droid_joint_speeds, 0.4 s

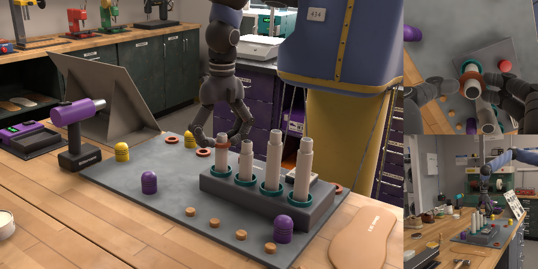R joints 110 22 -116 106 -67 13 17, 727 -31 1023, 0 1 -100, -91 41 0, 34, tips 0 -29 158, 15 28 160, -15 28 160. Torso joints 756. Base. Camera 1459 473 1428, -73 -56 -39, -61 79 0

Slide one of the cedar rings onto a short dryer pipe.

[0.00, 0.00, 0.00, 0.00, 0.00, 0.00, 0.00, 0.70, 0.000, -0.064, 0.023, 0.000, 0.057, 0.017, 0.000, 0.056, 0.017, 0.000, 0.000, 0.000, 0.000]
